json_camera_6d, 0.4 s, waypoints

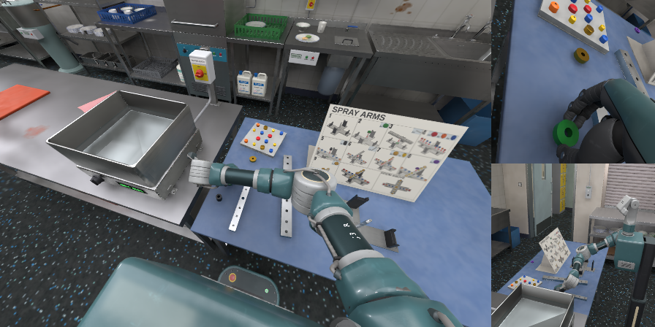R -69 76 712, 0 59 81, 73 -55 40, 27, tips 15 25 124, 24 68 125, 7 67 125, -10 40 63, -21 39 57. Base. Head 18 54. Camera 646, 0 -59 -81
{"arm": {"position": [-0.069, 0.076, 0.712], "rotation": [-0.681, -0.590, 0.435, 0.733, -0.551, 0.400], "gripper": 0.027, "thumb": [0.015, 0.025, 0.124], "index": [0.024, 0.068, 0.125], "middle": [0.007, 0.067, 0.125], "ring": [-0.010, 0.040, 0.063], "little": [-0.021, 0.039, 0.057]}, "base": [0.000, 0.000, 0.000], "head": [0.306, 0.937]}

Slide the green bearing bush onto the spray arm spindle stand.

{"arm": {"position": [-0.028, 0.072, 0.678], "rotation": [-0.656, -0.607, 0.448, 0.754, -0.531, 0.386], "gripper": 0.012, "thumb": [0.016, 0.035, 0.122], "index": [0.023, 0.062, 0.124], "middle": [0.007, 0.063, 0.123], "ring": [-0.010, 0.040, 0.058], "little": [-0.020, 0.039, 0.054]}, "base": [0.000, 0.000, 0.000], "head": [0.306, 0.937]}
